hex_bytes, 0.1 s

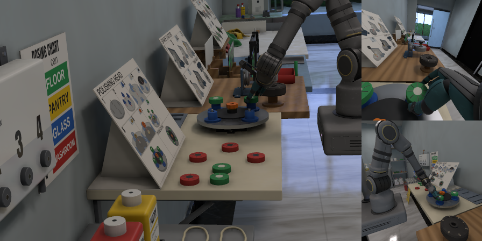R 211 503 1990, -49 80 34, 58 0 82, 30, tips 12 9 105, 13 67 105, 5 38 53. Base. Camera 581, -2 27 96, 100 6 0

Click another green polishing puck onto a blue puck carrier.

8287DA7B180A8007F99CC7FC7F48007FD80E801800800800800800800
